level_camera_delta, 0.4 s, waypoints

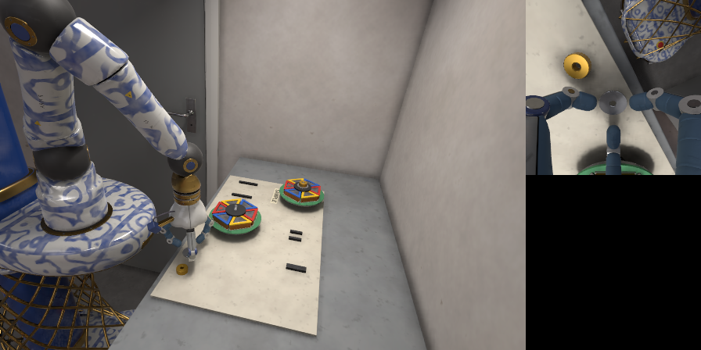R -144 537 586, 0 100 0, -33 0 94, 43, tips 0 -30 132, 25 14 132, -26 15 133. Base. Camera 561, 4 47 88, 100 -8 0

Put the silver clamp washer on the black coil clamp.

R500518500500499500501t500500500i500501500m500500499 B500500500
